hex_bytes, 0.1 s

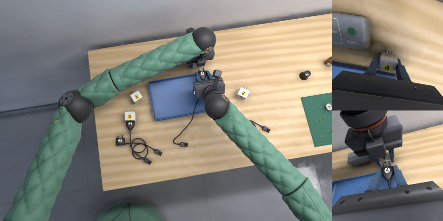R 147 981 359, -14 62 78, 99 0 17, 33. L 127 1024 424, 0 100 0, 98 0 19, 42. Camera 1042, 0 98 21, 100 0 0

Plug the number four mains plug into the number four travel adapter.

800800800800800800D26800800800800800800C4C
